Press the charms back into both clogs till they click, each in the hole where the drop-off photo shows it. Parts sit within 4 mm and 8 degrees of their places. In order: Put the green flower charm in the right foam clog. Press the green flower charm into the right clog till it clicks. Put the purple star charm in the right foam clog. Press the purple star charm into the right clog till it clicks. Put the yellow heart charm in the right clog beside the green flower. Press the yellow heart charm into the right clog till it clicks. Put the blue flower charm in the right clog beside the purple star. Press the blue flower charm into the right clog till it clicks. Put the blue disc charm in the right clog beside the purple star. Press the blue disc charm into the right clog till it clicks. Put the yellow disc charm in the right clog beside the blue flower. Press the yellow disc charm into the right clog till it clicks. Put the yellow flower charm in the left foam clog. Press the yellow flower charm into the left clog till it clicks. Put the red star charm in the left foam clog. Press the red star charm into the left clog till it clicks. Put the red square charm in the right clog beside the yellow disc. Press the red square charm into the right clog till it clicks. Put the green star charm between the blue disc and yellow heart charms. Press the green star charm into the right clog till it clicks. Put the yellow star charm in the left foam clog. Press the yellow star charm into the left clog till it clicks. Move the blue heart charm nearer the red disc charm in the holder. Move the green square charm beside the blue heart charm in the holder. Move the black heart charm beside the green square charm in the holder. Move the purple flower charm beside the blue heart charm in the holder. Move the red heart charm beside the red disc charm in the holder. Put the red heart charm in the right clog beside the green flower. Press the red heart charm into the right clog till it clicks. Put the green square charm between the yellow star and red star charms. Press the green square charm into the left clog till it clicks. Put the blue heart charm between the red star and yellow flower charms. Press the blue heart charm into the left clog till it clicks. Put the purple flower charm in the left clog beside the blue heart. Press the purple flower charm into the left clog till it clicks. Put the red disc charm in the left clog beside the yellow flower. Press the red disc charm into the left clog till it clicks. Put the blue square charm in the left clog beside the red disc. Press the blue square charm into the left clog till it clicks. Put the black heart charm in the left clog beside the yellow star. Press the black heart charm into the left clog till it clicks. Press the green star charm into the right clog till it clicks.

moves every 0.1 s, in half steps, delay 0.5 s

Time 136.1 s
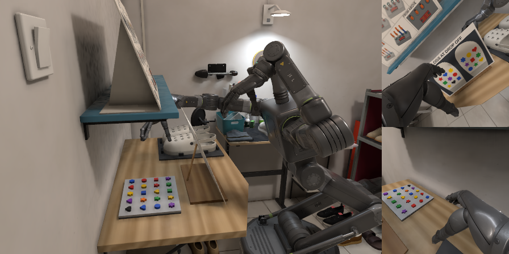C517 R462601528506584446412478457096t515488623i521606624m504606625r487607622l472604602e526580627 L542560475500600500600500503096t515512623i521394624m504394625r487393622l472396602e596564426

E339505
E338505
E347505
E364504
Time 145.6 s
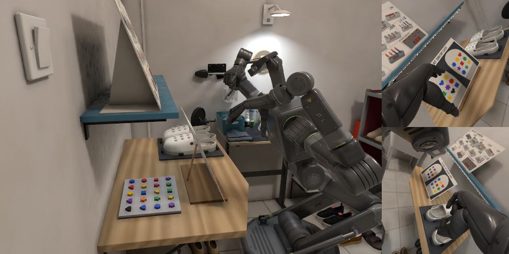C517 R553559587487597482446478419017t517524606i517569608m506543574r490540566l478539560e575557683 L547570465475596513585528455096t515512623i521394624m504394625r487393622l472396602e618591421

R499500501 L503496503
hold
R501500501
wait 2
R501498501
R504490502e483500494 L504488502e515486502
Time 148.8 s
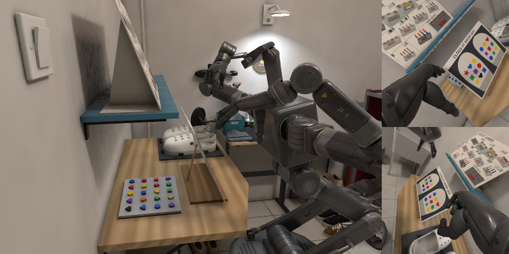C517 R525551541490598481455479413017t517524606i517569608m506543574r490540566l478539560e517559625 L532562420474596510589528464096t515512623i521394624m504394625r487393622l472396602e621572384

L503496508 B507508503
hold
hold
hold
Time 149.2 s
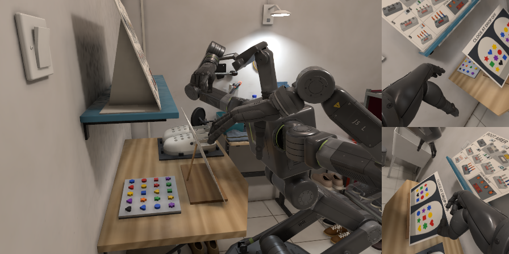C517 R514551519491598481460479411017t517524606i517569608m506543574r490540566l478539560e505559607 L527562399474596509591528469096t515512623i521394624m504394625r487393622l472396602e618572371

hold
hold
hold
hold
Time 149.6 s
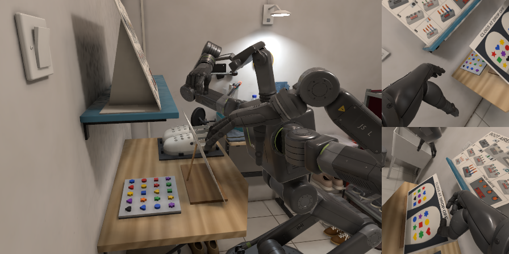C517 R511551514491598481461478411017t517524606i517569608m506543574r490540566l478539560e501560601 L525562393474596509591528470096t515512623i521394624m504394625r487393622l472396602e617572366

hold
R490508528498504501500t499497500i499503500
R478520558494508502500
R468534586492512503500
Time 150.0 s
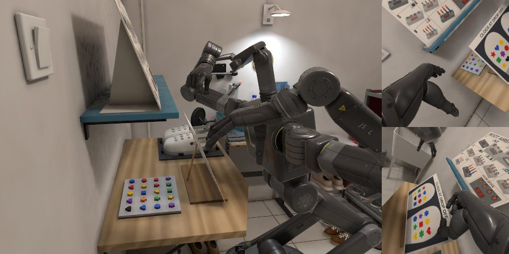C517 R511551513491598481461479411017t517524606i517569608m506543574r490540566l478539560e500559601 L525562393474596509591528470096t515512623i521394624m504394625r487393622l472396602e617572366

R463542596491512504500i500501500
R461548593492512505500
R459550584492510505500
R458556571493508507500
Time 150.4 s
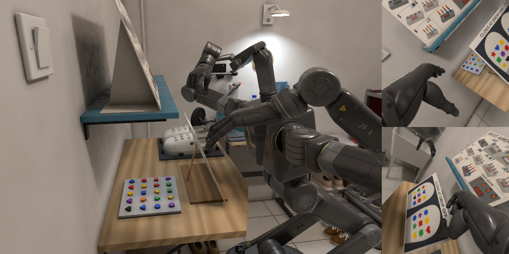C517 R509553518490597479459477412020t517522606i517571608m506543574r490540566l478539560e504563606 L525562393474596509591528470096t515512623i521394624m504394625r487393622l472396602e617572366

R453566560491506508500e699464551
R447578547490502511500
R442588531485494514500
R443592508484484515500
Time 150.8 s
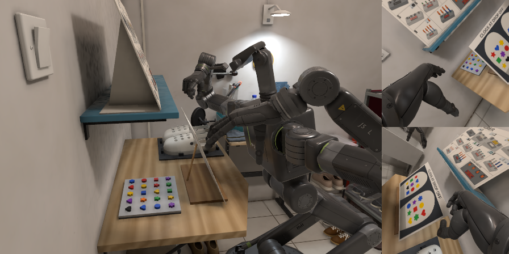C517 R501561534485596475453471417021t517522606i517572608m506543574r490540566l478539560e521574621 L525562393474596509591528470096t515512623i521394624m504394625r487393622l472396602e617572366

R450584485483474514500
R459574467486468512500
R468564454488464508500
R472552447492462505500
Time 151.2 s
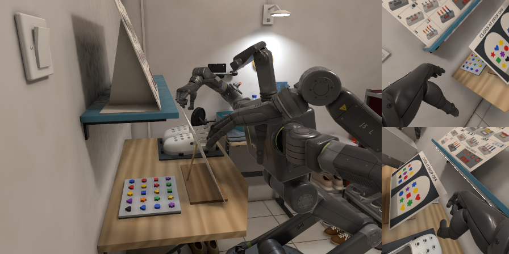C517 R490578545479592467455461420021t517522606i517572608m506543574r490540566l478539560e561570632 L526562393473596509591528470096t515512623i521394624m504394625r487393622l472396602e617572366

R473542444496460501500
R476536442502460499500
R478532438508460497500
R480526437511462498500
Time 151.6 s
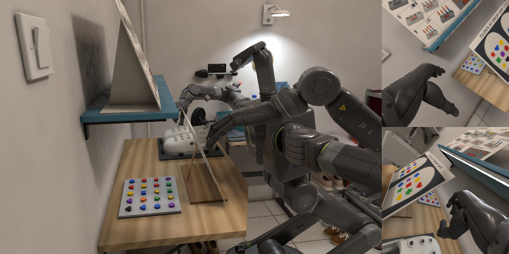C517 R482593539480586453475450417021t516522606i517572608m506543574r490540566l478539560e553574632 L525562393474596509591528470096t515512623i521394624m504394625r487393622l472396602e617572366

R483522434513464498500
R485520433516464499500e397516434
R488520431519466500500
R492518426523466502500
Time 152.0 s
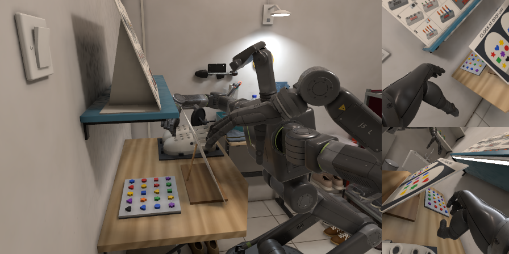C517 R478601529493586449495449414021t516522606i517572608m506543574r490540566l478539560e537579628 L525562393474596509591528470096t515512623i521394624m504394625r487393622l472396602e617572366

R497518423524468504500
R499520419523470506500
R503524414524470508500e426486398
R510528405524472511500e433482391
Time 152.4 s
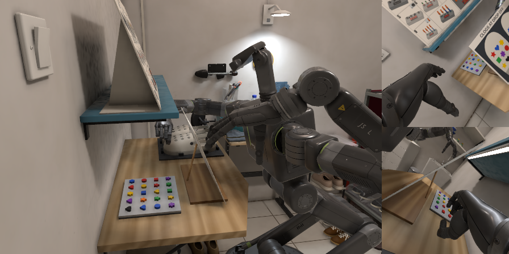C517 R475606516506590458517457411021t516522606i517572608m506543574r490540566l478539560e515585617 L525562393474596509591528470096t515512623i521394624m504394625r487393622l472396602e617572366

R515532399523472513500e441482385
R519536401520474516500e453488385
R519536413517478515500e466490398
R517532431513484513500
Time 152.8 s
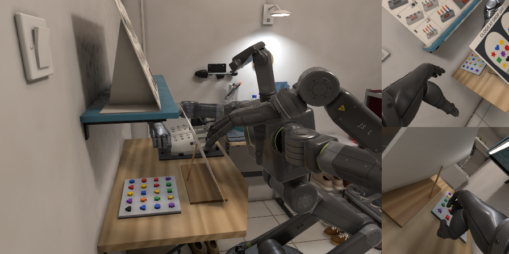C517 R474611498512597478541475412021t516522606i517572608m506543574r490540566l478539560e493585594 L525562393474596509591528470096t515512623i521394624m504394625r487393622l472396602e617572366

R511532455508490509500
R507524474503494505500
R503512491
hold
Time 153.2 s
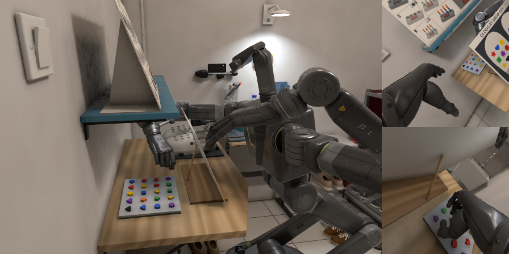C517 R477619479505600494558492419021t516522606i517572608m506543574r490540566l478539560e483582571 L525562393474596509591528470096t515512623i521394624m504394625r487393622l472396602e617572366

hold
hold
hold
hold
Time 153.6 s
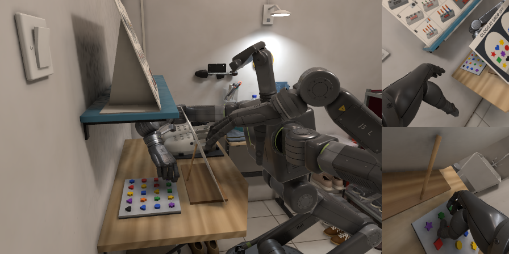C517 R478624472502600499562498422021t516522606i517572608m506543574r490540566l478539560e482582564 L525562393474596509591528470096t515512623i521394624m504394625r487393622l472396602e617572366

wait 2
R499518503501500502500t501505500i501495500
R498534501
R498532501i500495500
R498514501i500495500
R501502502t500501500i500495500
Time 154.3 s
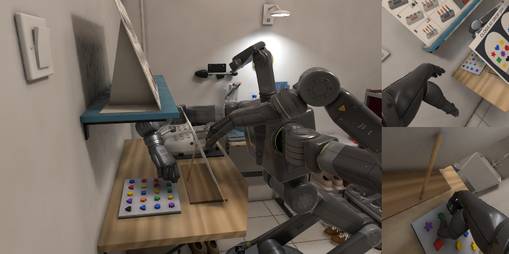C517 R478624472502600498562498422021t516522606i517572608m506543574r490540566l478539560e482583563 L525562393474596509591528470096t515512623i521394624m504394625r487393622l472396602e617572366

Rt500502500i501495500
Rt500503500i501495500
Rt500504500i501495500
Rt500504500i500495500
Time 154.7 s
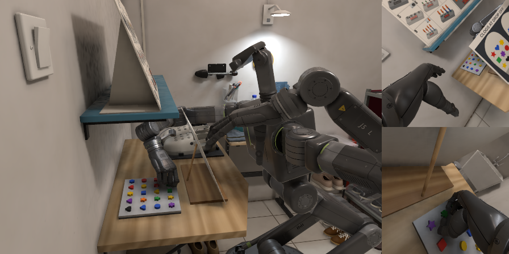C517 R478629472501600499562499422015t517526606i517568608m506543574r490540566l478539560e482585563 L525562393474596509591528470096t515512623i521394624m504394625r487393622l472396602e617572366

Rt500501500i500499500
Rt500501499i500497498m500500499r500500499l501500499
Rm500500497r500500497l501500497
Rt501503499i501495498
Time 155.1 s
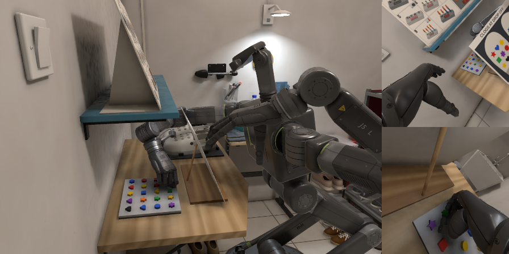C517 R478629472501600499562499422009t517529606i518561608m506543574r490540566l478539560e482585563 L525562393474596509591528470096t515512623i521394624m504394625r487393622l472396602e617572366

Rm500500497r500500497l500500497
Rt500503499m500500497r500500497l500500498
Rm500500497r500500497l500500498
R501492502m500500497r500501498l500501498
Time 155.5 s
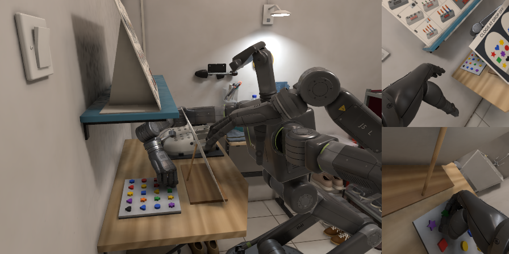C517 R478629472501600499562499422007t517530606i518560608m506543573r490540566l479539559e482585563 L525562393474596509591528470096t515512623i521394624m504394625r487393622l472396602e617572366

R501482504
R499468513497502499500
R494458528496506498500m500501499r500501499l500500499e504480528
R485462558493514493500e512486562
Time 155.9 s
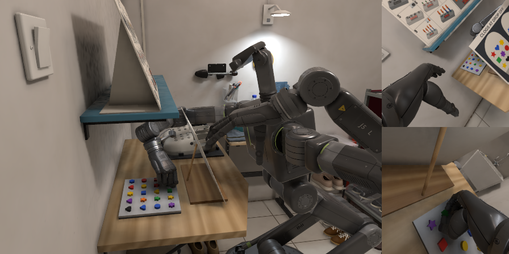C517 R477629472501600499562499422006t518531607i518561609m506543569r490540562l479539556e482585563 L525562393474596509591528470096t515512623i521394624m504394625r487393622l472396602e617572366

R478468586491522489500
R477478606486530490500
R479482610486534493500
R488484601488536496500e559502612
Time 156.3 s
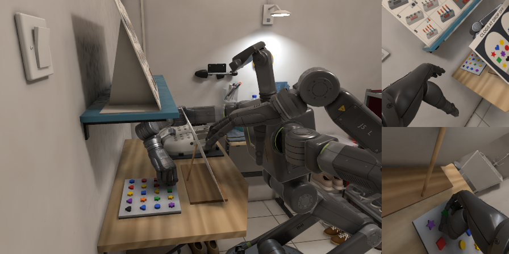C517 R477626473501600499562498422006t518531607i518561609m506543567r490541560l478540554e482584564 L525562393474596509591528470096t515512623i521394624m504394625r487393622l472396602e617572366

R497482586492538498500e561494601
R505482573494538502500e564488590
R509482568495540503500
R513478561497538507500
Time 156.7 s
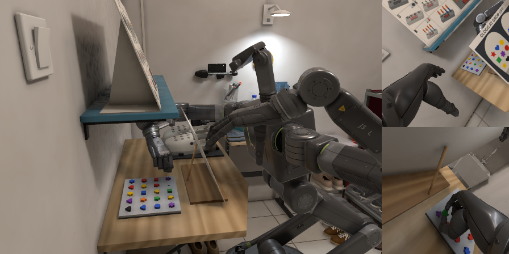C517 R473620490506599490547488413007t518531607i518561609m506544566r490541559l478540554e489584587 L525562393474596509591528470096t515512623i521394624m504394625r487393622l472396602e617572366

R517478556500538507500
R521478551503538508500
R523476550504540507500
R524472558509540506500
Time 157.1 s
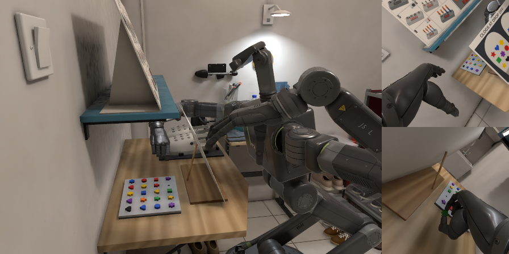C517 R472617507502598483523483404007t518531607i518561609m506544566r490541559l478540554e502582606 L525562393474596509591528470096t515512623i521394624m504394625r487393622l472396602e617572366

R522468569511538505500
R517464587513534501500
R512464602512528497500
R509468612512522492500
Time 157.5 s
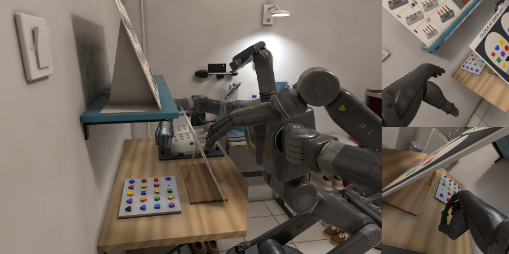C517 R475612518493598483497483401007t518531607i518561609m506544566r490541559l478540554e516579618 L525562393474596509591528470096t515512623i521394624m504394625r487393622l472396602e617572366

R506472615509516492500
R504478619507512493500
R504484619506506494500
R503488618503502493500
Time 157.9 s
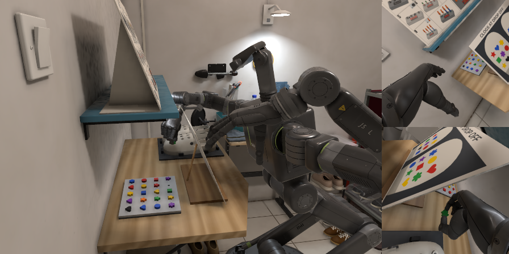C517 R479606533487599493472490404007t518531607i518561609m506544566r490541559l478540554e531576626 L525562393474596509591528470096t515512623i521394624m504394625r487393622l472396602e617572366

R503490618500500493500e554510510
R501492619500500493500
R499494615500498493500
R500496603498496494500
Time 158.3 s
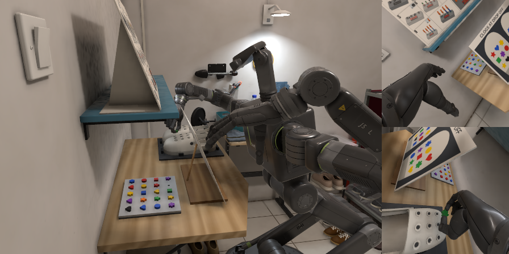C517 R480601557491600500461497408007t518531607i518561609m506544566r490541559l478540554e547576631 L525562393474596509591528470096t515512623i521394624m504394625r487393622l472396602e617572366

R500498588499496496500
R500504565499498496500
R499508546501498497500
R499508524
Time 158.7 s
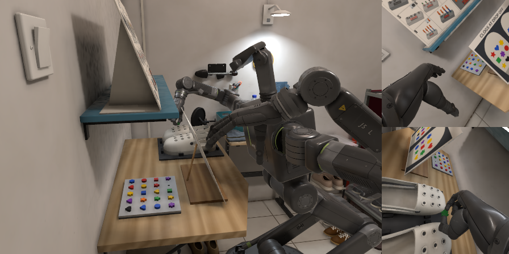C517 R481600581496600500461498408007t518531607i518561609m506544566r490541559l478540554e556578632 L525562393474596509591528470096t515512623i521394624m504394625r487393622l472396602e617572366

hold
hold
hold
hold
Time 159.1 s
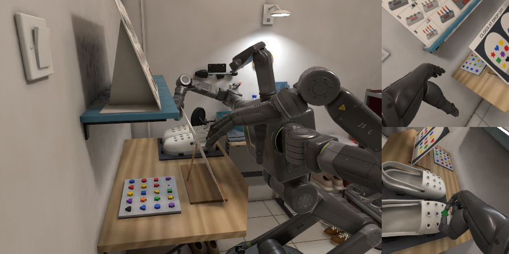C517 R481600597499600498463498407007t518531607i518561609m506544566r490541559l478540554e559577632 L526562393473596509591528470096t515512623i521394624m504394625r487393622l472396602e617572366

hold
R498498497
hold
hold
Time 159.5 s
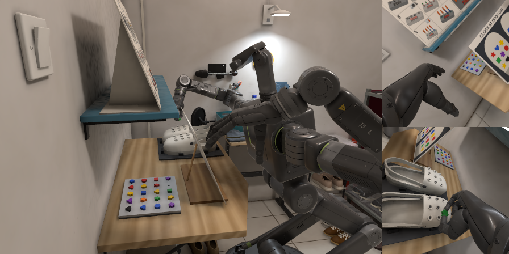C517 R481601599499600499464498407007t518531607i518561609m506544566r490541559l478540554e559577632 L525562393474596509591528470096t515512623i521394624m504394625r487393622l472396602e617572366

hold
hold
hold
hold
R498520504500506500500
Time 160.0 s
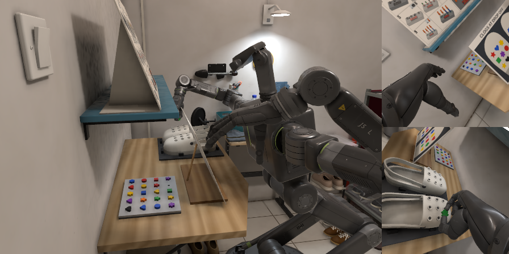C517 R481601599499600499464499407007t518531607i518561609m506544566r490541559l478540554e558577632 L525562393474596509591528470096t515512623i521394624m504394625r487393622l472396602e617572366

R496540508499512498500
R496540505
R498526501t499502498
R500514500
R500510500
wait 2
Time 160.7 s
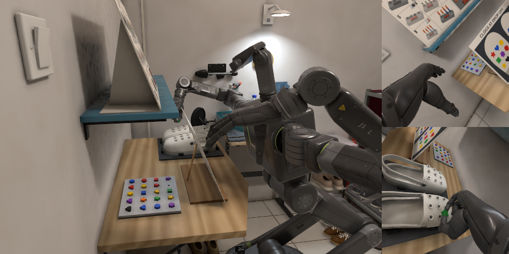C517 R480606600500600498459499409007t518531607i518561609m506544566r490541559l478540554e561577633 L525562393474596509591528470096t515512623i521394624m504394625r487393622l472396602e617572366

hold
R499502498t499501499i500497498
R499504498t500499500i500499500
Ri500501500
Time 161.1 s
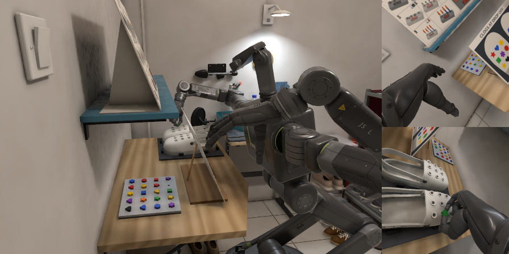C517 R480609600500600498459498409007t517531607i518561609m506544566r490541559l478540554e561577633 L525562393474596509591528470096t515512623i521394624m504394625r487393622l472396602e617572366

R500500500t500498500i500502500
R500484500497500502500t500497500i500503500
R499470496495500503500t500497500i500503500e496508501
R496470479493500504500t500497500i499506500m500500503r500500502l500500502
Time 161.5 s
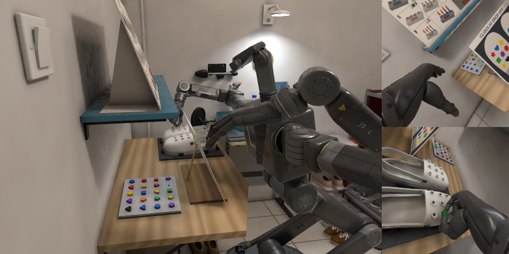C517 R480609600500600498459498409007t517531607i518561608m506544566r490541559l478540554e561577633 L526562393474596509591528470096t515512623i521394624m504394625r487393622l472396602e617572366

R491484465495500503500i499504499m500499505r500499504l500500503
R495500470496500501500m500500506r500499505l500500503
R496504486m500500505r500499503
R499506498r500500502l500500502
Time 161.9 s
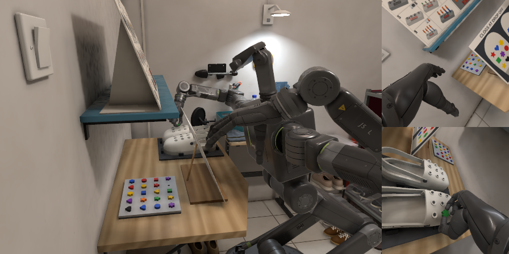C517 R480608600499600497459497409011t517528607i518563609m506544566r490541559l478540554e562578633 L525562393474596509591528470096t515512623i521394624m504394625r487393622l472396602e617572366

R501508502t500501500r500500502
R501510502m500500501l501499502
R500514500l501499502
R499528498
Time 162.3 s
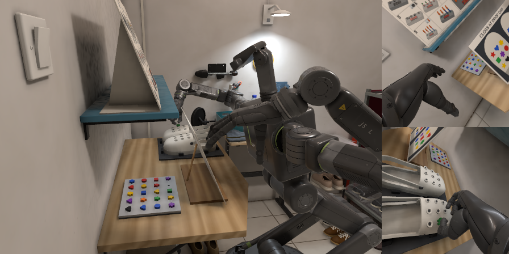C517 R479605595497600494459493409015t517526607i517568608m506544572r490540564l478540557e560578633 L525562393474596509591528470096t515512623i521394624m504394625r487393622l472396602e617571366

R499542498
R499542498t500499502
hold
R495536496t502497505
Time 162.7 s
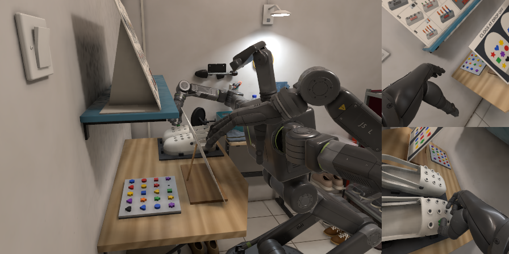C517 R479607595497600493459493409014t517526606i517568608m506544574r490540566l478539559e561578633 L526562393474596509591528470096t515512623i521394624m504394625r487393622l472396602e617571366

R495536496t502497506
Rt502496506
R497524495t502493508i500501500
R497502495t502492509
